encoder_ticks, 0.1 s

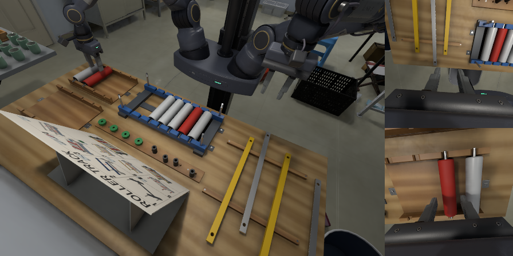R joints 5 35 -37 90 6 49 -40, 441 -454 881, 0 1 -100, 2 -100 -1, 50. L joints 65 37 95 99 -54 97 35, 406 296 1060, 0 0 -100, 2 -100 0, 36. Torso joints 506. Camera 878 279 1372, -57 -27 -77, -50 86 7
2105,2448,1624,3074,2117,2606,1596,50,2790,2472,3126,3174,1438,3149,2444,36,506

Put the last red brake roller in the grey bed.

2108,2458,1626,3079,2118,2589,1597,50,2790,2471,3126,3174,1438,3149,2445,36,506
